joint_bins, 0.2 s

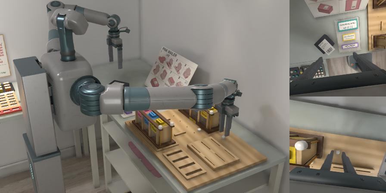R joints 89 26 -106 62 -83 75 -146, 760 -243 63, 0 0 -100, 1 -100 0, 34. L joints -22 115 24 120 110 -79 38, 455 445 269, 0 0 -100, 0 -100 0, 128. Torso joints 702. Base. Camera -306 -1423 1040, 41 80 -45, 89 -46 -1

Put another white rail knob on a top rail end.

127 128 128 127 128 127 128 68 128 128 128 128 128 128 128 255 128 128 128 128
